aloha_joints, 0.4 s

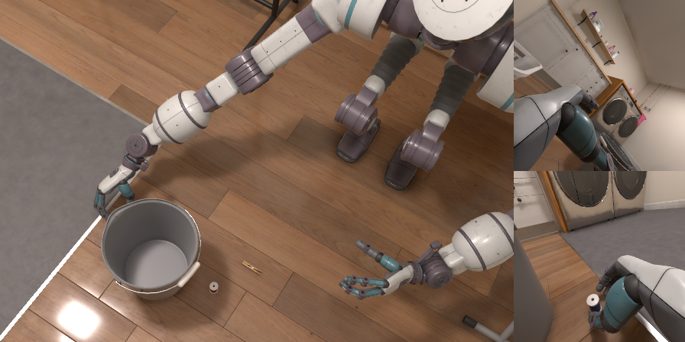R joints 58 29 11 34 102 -25 -34, 746 -640 38, 47 45 -76, 68 -73 -1, 46, tips 22 25 153, 30 91 154, 6 91 154. L joints 35 41 -31 99 3 36 100, 587 105 348, 12 -99 0, -95 -12 -30, 119, tips 21 13 152, 30 -130 154, 6 -130 154. Torso joints 73. Camera 1238 42 1913, -42 -18 -89, -52 85 8
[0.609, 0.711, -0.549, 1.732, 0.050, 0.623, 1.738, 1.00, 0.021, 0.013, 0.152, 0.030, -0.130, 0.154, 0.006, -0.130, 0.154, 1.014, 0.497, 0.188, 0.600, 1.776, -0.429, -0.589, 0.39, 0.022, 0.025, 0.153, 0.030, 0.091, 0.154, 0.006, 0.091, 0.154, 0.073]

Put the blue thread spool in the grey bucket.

[0.609, 0.711, -0.549, 1.731, 0.050, 0.623, 1.738, 1.00, 0.021, 0.013, 0.152, 0.030, -0.130, 0.154, 0.006, -0.130, 0.154, 1.056, 0.480, 0.210, 0.535, 1.788, -0.434, -0.660, 0.13, 0.022, 0.041, 0.153, 0.030, 0.074, 0.154, 0.006, 0.073, 0.154, 0.073]
